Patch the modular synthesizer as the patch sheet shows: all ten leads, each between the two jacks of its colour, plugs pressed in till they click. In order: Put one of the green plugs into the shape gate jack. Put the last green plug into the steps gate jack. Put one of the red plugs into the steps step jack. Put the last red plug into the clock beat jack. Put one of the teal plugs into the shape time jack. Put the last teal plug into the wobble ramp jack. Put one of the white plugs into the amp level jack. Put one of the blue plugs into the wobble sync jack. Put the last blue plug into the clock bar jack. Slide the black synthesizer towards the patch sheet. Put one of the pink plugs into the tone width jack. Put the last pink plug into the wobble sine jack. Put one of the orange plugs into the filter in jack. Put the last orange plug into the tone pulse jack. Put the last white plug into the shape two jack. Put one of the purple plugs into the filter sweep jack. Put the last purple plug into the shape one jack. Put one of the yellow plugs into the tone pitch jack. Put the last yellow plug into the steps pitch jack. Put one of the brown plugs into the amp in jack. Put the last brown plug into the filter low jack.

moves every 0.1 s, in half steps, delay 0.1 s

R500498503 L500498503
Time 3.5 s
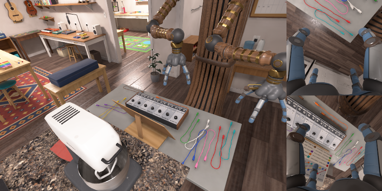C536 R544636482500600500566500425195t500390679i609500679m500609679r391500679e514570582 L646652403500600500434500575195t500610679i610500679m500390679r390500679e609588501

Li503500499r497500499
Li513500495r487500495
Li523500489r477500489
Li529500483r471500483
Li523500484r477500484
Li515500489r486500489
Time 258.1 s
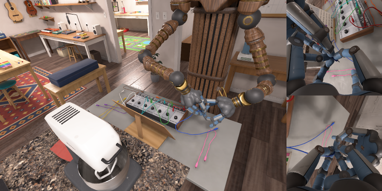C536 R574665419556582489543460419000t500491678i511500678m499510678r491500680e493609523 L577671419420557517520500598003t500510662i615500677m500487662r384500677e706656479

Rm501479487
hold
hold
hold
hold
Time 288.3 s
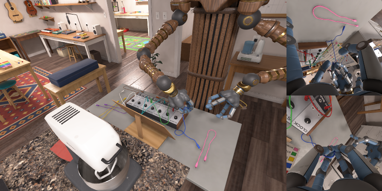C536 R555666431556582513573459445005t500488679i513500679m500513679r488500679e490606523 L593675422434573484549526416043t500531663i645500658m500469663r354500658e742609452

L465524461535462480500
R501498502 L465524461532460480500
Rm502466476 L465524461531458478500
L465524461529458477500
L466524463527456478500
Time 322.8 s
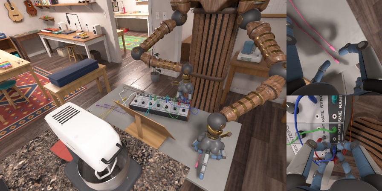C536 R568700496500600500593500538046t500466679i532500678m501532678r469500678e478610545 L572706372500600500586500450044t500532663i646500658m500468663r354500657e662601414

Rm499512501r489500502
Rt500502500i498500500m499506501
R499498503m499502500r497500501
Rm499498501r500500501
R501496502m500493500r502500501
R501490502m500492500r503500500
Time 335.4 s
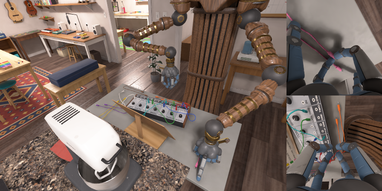C536 R540669506502600499600498509033t500473679i525500679m500526678r474500678e462591576 L572716372499600500585501447004t500512663i631500669m500488663r370500670e659606416

R521458420494534487500 L510440506510470515500t500491493i501500499m500514490r498500498
R523456406495540485500 L513446513514458520500m500515489
R524458399496540482500 L516452519520452522500t500490492m500515488e566512507
R523460397496540479500 L518454522524452522500e566516512
R524460399496540479500 L518454522526452521500t500489492m500516487e563522518
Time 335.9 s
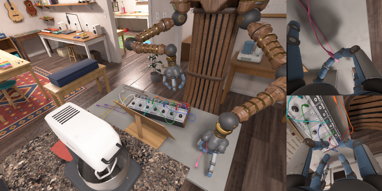C536 R546657479516598493595483473051t500464679i536500679m500535679r464500679e466597562 L575701376480597510596522484004t500512663i632500668m500488663r369500668e678607417

R522460400497540481500 L520456526528452520500t500489491i499500501m500517486r500500501e561526523
R522462400499542480500 L519456529529454519500e558528527
R524462399500540478500 L519458529531456518500t500488490i498500501m500519485r502500501e553532530
R524462399500540478500 L520460530535456516500e547532532
R522462400500540478500 L521458530537458515500t500487489i498500501m500520483r501500500
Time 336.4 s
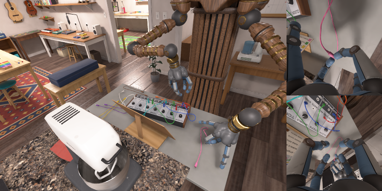C536 R553646450531594485572467439051t500464679i536500679m500535679r464500679e474600545 L579689383456587522587534536004t500512663i630500669m500488663r370500670e697615425

R524464399502538477500e532504439 L520460530538460513500r501500501
R524466399504538476500e534500438 L520460530539462512500t500486488i498500501m500521481
R523466397505538475500e537500439 L520460530542464513500
R523468397505536475500e540500438 L520460530544464512500t500485487i498500501m500523480r502500501
R528478403506534477500e544502440 L517462530545468509500
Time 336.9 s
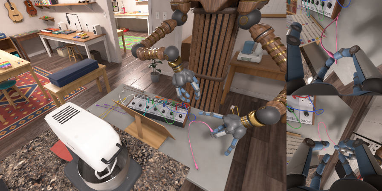C536 R561637421545586478537459417051t500464679i536500679m500535679r464500679e484600528 L584678391437571532562521576004t500512663i628500670m500488663r371500670e709624436

R532494417505530479500e546510448 L516464528542472508500i499500501m500524479r502500501
R529510441504522485500e538512463 L512470525534478505500t500484486i498500501m500524478r502500501
R522522471 L509480518522486505500
R521532488 L504488509513494503500t500483485i498500501m500525476r502500501
R526546489 L501496506
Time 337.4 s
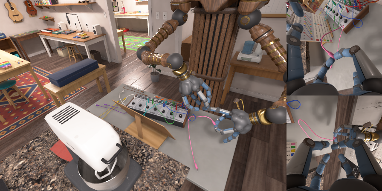C536 R569640406551582474519460410051t500464679i536500679m500535679r464500679e492603519 L587671396427558537546501589004t500512663i626500672m500488663r374500672e713628443

R537558484 L499498503t500482484i498500501m500527475r502500501
R546572480e539528479
R547574479e539526479 L501498502500500500500t500481483i498500501m500528473r502500501
R544566480e539522479
R534554488 Lt500481482i498500501m500529471r502500501
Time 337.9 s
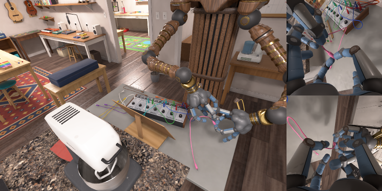C536 R580659400551582474519460410051t500464679i536500679m500535679r464500679e502610514 L587671396427558538546500589003t500511663i624500673m500488663r376500673e713629443

R522538491
R513522496 Lt500480481i498500502m500530470r503500502
hold
Lt500479480i497500502m500531468
hold
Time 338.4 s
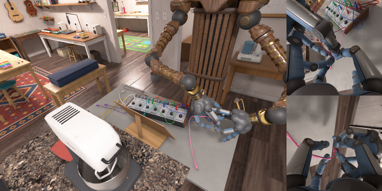C536 R584665398551582474519459411051t500464679i536500679m500535679r464500679e505612512 L587671396427558538546500589003t500511663i622500674m500488663r379500675e713629443

Lm500532467r502500501
Lt500478479i498500501m500533466r502500501
R500498504
R500496504 Lt500477478i498500501m500534464r502500501
hold
Lt500477477i498500501m500534463r503500501
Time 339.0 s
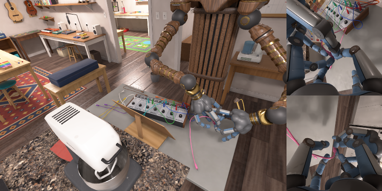C536 R584665398551582473519459411051t500464679i536500679m500535679r464500679e505612513 L587671396427558538546500589003t500511663i619500676m500488663r381500676e713629443

hold
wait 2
R499500503t500501500i499500500m500498500r502500500 Li498500500m500535462r501500500
Rt500504500i495500500m500494500r506500500
R500500504
Rt500504500i495500500m500494499r506500499
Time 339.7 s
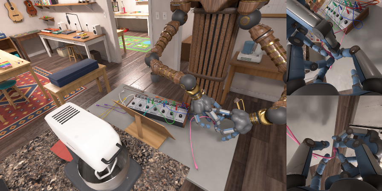C536 R584665398551582473519459411046t500467679i534500679m500533679r467500679e505612513 L587671396427558538546500589003t500511663i615500677m500488663r385500677e713629443

Rt500504500i495500500m500494499r506500499
R499498503t500504500i495500500m500494500r506500500
Rt500504500i495500500m500495500
Rt500504500i495500500m500495500r505500500
Rt500504501i495500500m500494500r505500500
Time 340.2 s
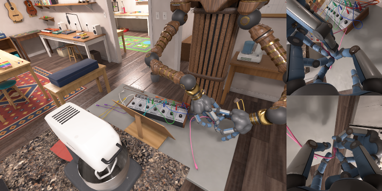C536 R584665398551582473519459411033t500473679i527500679m500526679r475500679e505612513 L587671396427558538546500589003t500511663i615500677m500488663r385500677e713629443

Rt500504501i494500500m500494500r506500500
Rt500505500i494500500m500494500r505500500
Rt500506499i494500499m500493499r506500499
Rt500506499i493500499m500493499r506500499
Rt500505500i494500499m500493499r505500500
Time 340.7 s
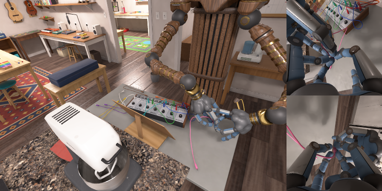C536 R584665398551582473519459411018t500480679i520500679m500518679r483500679e505612513 L587671396427558538546500589003t500511663i615500677m500488663r385500677e713629443

Rt500504500i495500500m500494500r505500500
Rt500504500i495500500m500499499r505500500
Rt500505500i499500500r505500500
Rt500505500i500500499r501500500
Rt500505497i490500495m500490495r509500495
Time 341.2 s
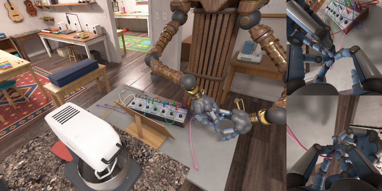C536 R584665398551582473519459411010t500486679i516500680m500516679r487500680e505612513 L587671396427558538546500589003t500511663i615500677m500488663r385500677e713629443

Rt500515489i472500483m500472483r526500482
Rt500520485i465500476m500465476r533500475
hold
Rt500520486i466501476m501467477r533501475
Ri465501475
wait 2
Lt500504500i495500502m500507493r505500502
Rt500522485i464501473m502465474r535501473 Lt500510507m500484508
Rt500523484i462501471m502464473r537501471 Lt500514507i495500502m500481511
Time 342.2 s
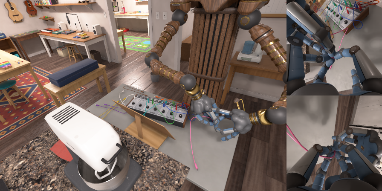C536 R584665398551582473519459411005t500488678i514499679m499512678r489500678e505612513 L587671396427558538546500589004t500513663i613500677m500489662r387500678e713629443

Lt500512506
Lt500502502m500490507
Lt500495501m500500504
Lm500504503
Lt500497501m500504502
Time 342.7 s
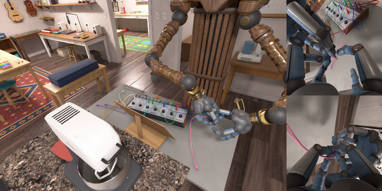C536 R584665398551582473519459411004t500488677i514499679m499512678r490500678e505612513 L587671396427558538546500589031t500521670i610500679m500470676r390500679e713629443

Lt500502504m500501503
Lt500505506
Lt500507507
hold
R496498504 L504498500t500502499i529500485m500501490r471500485
R482498513 L524496490t500503488i535500479m500493488r465500479
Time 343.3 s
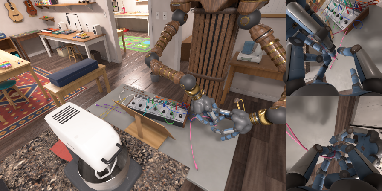C536 R583665398551582473519459411004t500488677i514499679m499512678r490500678e505612513 L587671396427558538546500589034t500527678i615500677m500473677r384500677e713629443

R462498523 L547492479t500505485i530500481m500494487r471500481
R446498531e469504531 L567488469m500495492r488500490e521482498
R441498534e466502535 L570488465i508500493r492500492e521476494
R448498530t500524483i460502469m503462471r538501469 L538496472495502498500i505500496r492500493
R459500525 L496504484488508495500t500500498r495500496
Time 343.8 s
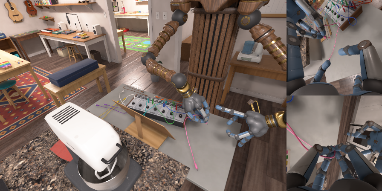C536 R570665405551582473519459411004t500488677i514499679m499512678r490500678e497614522 L602669388428558537546502589043t500531663i645500658m500469663r358500661e718625444

R444500530t500526481i458502466m503461469r540501467 L462514483479514488500t500501500r495500496
R420500542e465506546 L447524475468518485500r499500499
R411500551e462506554 L436528469462522481500
R415500549t500527480i456502464m503459467r541501465e468504552 L432528467461526479500
R437500536e478500533 L432528467460530478500r498500498
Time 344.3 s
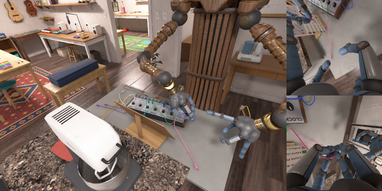C536 R550665416551582473519459411004t500488677i514500679m499512678r490500678e488616536 L588677380444577530564517575044t500532663i646500657m500469663r356500659e705616429

R462500523 L434532466462530477500r498500498
R486500512 L433534464463530476500
R496498504 L433534464465532475500t500500499e386450449
L432534467469534473500r497500497e372450458
L432536467471536472500e361458471
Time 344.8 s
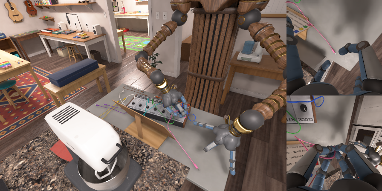C536 R545666418551582473519459411004t500488677i514500679m499512678r490500678e486617539 L571687368471594516588519544044t500532663i646500657m500469663r356500660e677603415

L433540468471536469500
L438544470474536470500
L454552480479532475500
L472558489483524479500
L487550497489512487500
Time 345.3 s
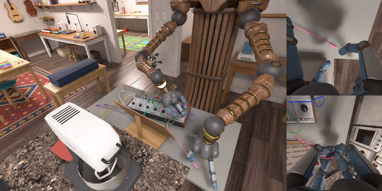C536 R544666418551582473519459411004t500488677i514500679m499512678r490500678e486617539 L557702360498600502599502512044t500532663i646500657m500469663r356500660e642599416

L498536501
L504518503
hold
hold
Rm504459467r541501464
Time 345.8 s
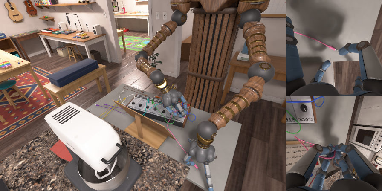C536 R545666418551582473519459411004t500488677i514500679m499512678r490500678e486617539 L557707360500600500599500511044t500532663i646500657m500469663r356500660e638601418

L502498504500498500500t500499500m500503500r498500498
L502500504500488500500t500497500
L502504504500476500500m500502500
L503512505500470500500t500499500e480506510
L503520505498466501500t500499500r496500496e478508509
L502528504498472501500
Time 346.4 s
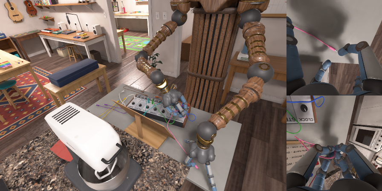C536 R545666418551582473519459411004t500488677i514500679m499512678r490500678e486617539 L557709360500600500596500529039t500530662i646500657m500471663r357500661e637602419

L502532504500482500500
L502530504500492500500r495500496
L504526503
L502512504r497500497
L502500504
